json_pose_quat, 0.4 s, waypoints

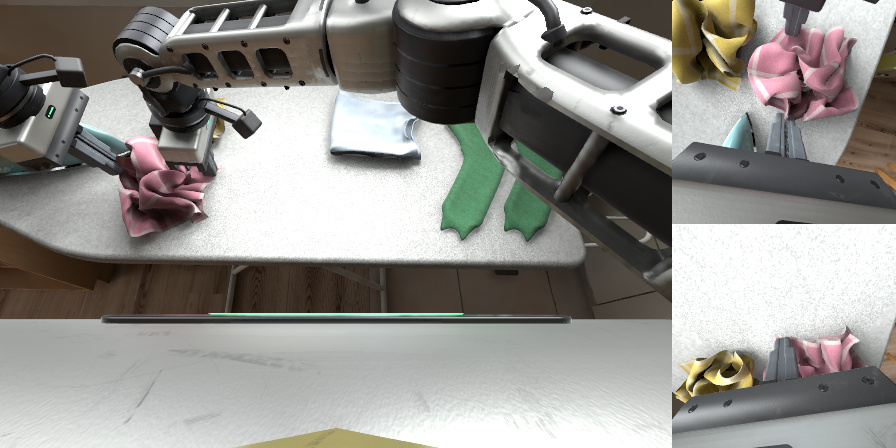R 392 204 894, 0 11 -99, -100 0 0, 0. L 377 335 925, 1 -26 -97, -100 -1 0, 2. Base. Head 0 66. Camera 99 0 1327, 41 0 -91, 0 -100 0
{"right": {"position": [0.392, 0.204, 0.894], "rotation": [0.038, -0.705, 0.707, 0.040], "gripper": 0.000}, "left": {"position": [0.377, 0.335, 0.925], "rotation": [0.091, 0.703, -0.699, 0.095], "gripper": 0.002}, "base": [0.000, 0.000, 0.000], "head": [0.000, 1.150]}

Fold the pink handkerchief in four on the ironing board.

{"right": {"position": [0.392, 0.203, 0.893], "rotation": [0.038, -0.705, 0.707, 0.038]}, "left": {"position": [0.377, 0.335, 0.926], "rotation": [0.091, 0.704, -0.698, 0.095]}}
